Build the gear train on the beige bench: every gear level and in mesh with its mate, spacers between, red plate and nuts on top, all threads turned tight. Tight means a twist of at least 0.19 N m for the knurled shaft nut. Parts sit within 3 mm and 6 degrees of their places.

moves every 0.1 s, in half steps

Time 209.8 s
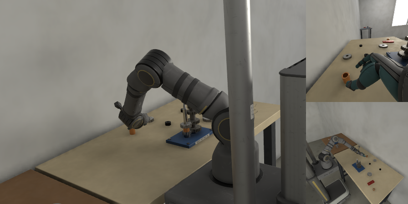C518 R464643625456563564582500557029t512511605i512568605m505536562e491563526

R470544545t500504500i500495500
R475536539t500504500i500496500
R484524526t500504500i500497500
R493510513i500497500
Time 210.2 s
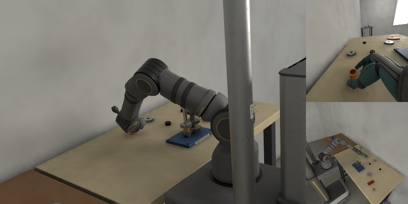C518 R460648631455563564582500557022t513515605i512563605m505536562e489570532

Rt501507499i501492499m500500499
Rt500501500i500498500m500500501
R500500500i500502500
hold
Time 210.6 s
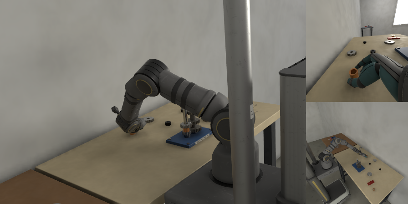C518 R460649631455563564582500557019t513517604i513561605m505536562e489571532

hold
Rt500505500i500496500
hold
Rt500505500
Rt500504500i500496500
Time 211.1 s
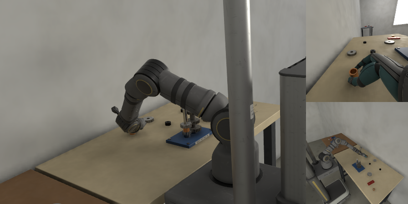C518 R460649631455563564582500557014t513521604i513559605m505536563e489571532

Rt500504500i500496500
Rt500504500i500496500
Rt500501500i500498500
Rt500506498i501494498m500500498
Rt501511497i502489497m500500497
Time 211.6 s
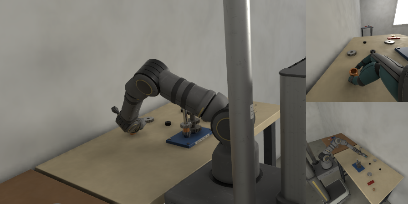C518 R460649631455563564582500557011t513523605i513557605m505536562e489571532

Rt501513496i502487496
Rt501513496m500500497
Rt501513496m500500497
R502494501i501487496
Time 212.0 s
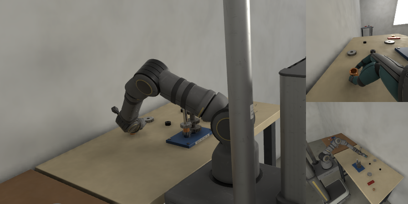C518 R460649631455563564582500557009t513524604i513556605m506536558e489571532

R503486500500502500500m500500497
R519466491500508500500
R544440477500516500500
R572418461500524500500m500500498
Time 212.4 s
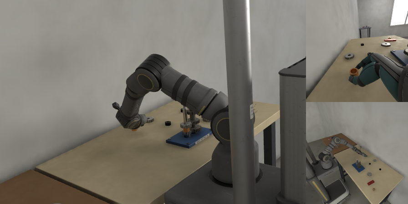C518 R463643629458563566585500553009t513524604i512556605m506536556e490567531

R593404449500530500500e551412453
R605400443500532500500
R608396442500530500500m500501498
R610392443498528499500
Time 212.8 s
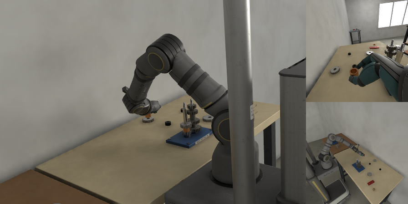C518 R480626620470562572592500539010t513524604i512556605m506537553e500552523

R611392444498526499500
R612398440498526499500
R617406436501530498500
R615430435501534498500
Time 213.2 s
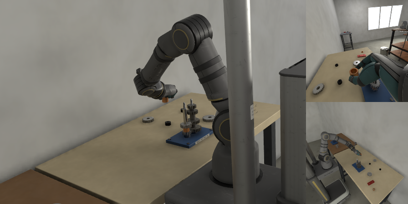C518 R499610611481563576597500525010t513524604i512556605m506538553e518540516

R611464437500536500500
R589494448500532500500
R559512466500524500500
R529514484
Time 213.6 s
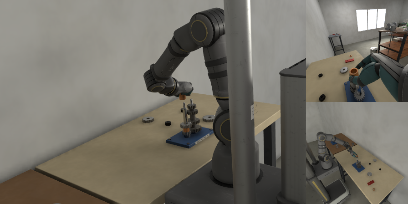C518 R513608603493562578600500509010t513524604i512556605m506538553e530536512

R511510495
R503506500498502499500
hold
hold
hold
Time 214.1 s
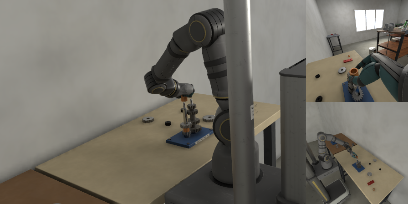C518 R513609602495563578600500507010t513524604i512556605m506538553e529536513

R499508502
R498516503
R498530503
R498540503
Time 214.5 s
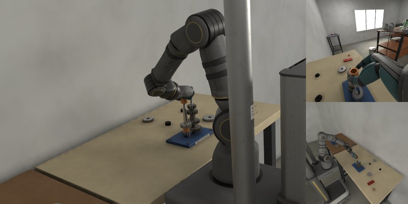C518 R513612602495563578600500507010t513524604i512556605m506538553e527537513

R499542502
R500540500
R500544500
R500552500
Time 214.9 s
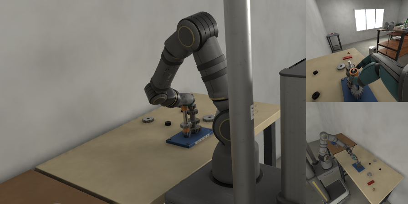C518 R513619602495563578600500507010t513524604i512556605m506538553e522538515

R500564500
R500570500e438528515
R500562500e443526514
R502546501e457522509
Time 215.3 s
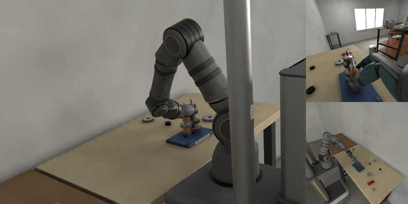C518 R513630602495563578600500507010t513524604i512556605m506538553e512542517

R502526501
hold
hold
hold
Rt501509498i502490498
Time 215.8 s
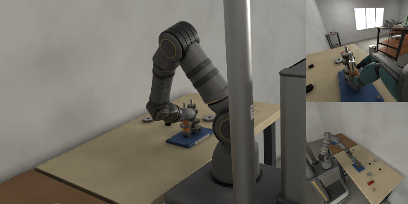C518 R513632602495563578600500507010t513524604i512556605m506538553e509544518

R498498499t500503499i501497499
R500494493t500499500i500501500
R500482486500498500500t500499500
R501448478502490501500t500498500i499502500
